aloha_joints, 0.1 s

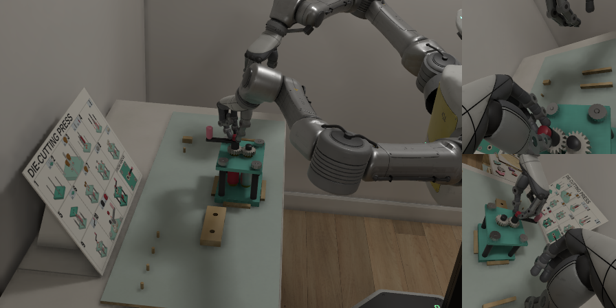R joints 92 81 -71 121 102 -55 14, 593 -206 233, 0 1 -100, 65 76 0, 29, tips 15 28 134, 26 74 135, 7 74 135, -11 44 71. L joints 91 54 -75 112 81 -53 34, 644 17 180, 0 -4 -100, -64 77 -3, 7, tips 16 -38 134, 27 -63 135, 6 -60 134, -11 -46 60. Torso joints 586. Base. Camera 562 1414 958, 6 -86 -51, -99 -10 5
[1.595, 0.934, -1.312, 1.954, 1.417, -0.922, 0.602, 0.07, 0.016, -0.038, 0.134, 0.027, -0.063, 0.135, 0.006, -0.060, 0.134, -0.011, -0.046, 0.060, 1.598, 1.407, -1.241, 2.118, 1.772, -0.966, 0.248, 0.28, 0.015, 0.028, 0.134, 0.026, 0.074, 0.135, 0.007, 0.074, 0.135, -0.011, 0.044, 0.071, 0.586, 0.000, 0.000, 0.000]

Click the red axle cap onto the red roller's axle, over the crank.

[1.583, 0.928, -1.318, 1.953, 1.402, -0.916, 0.605, 0.00, 0.018, -0.066, 0.123, 0.023, -0.046, 0.128, 0.006, -0.049, 0.129, -0.011, -0.047, 0.060, 1.598, 1.405, -1.242, 2.115, 1.773, -0.966, 0.246, 0.29, 0.015, 0.028, 0.135, 0.026, 0.073, 0.135, 0.007, 0.073, 0.135, -0.011, 0.044, 0.071, 0.586, 0.000, 0.000, 0.000]
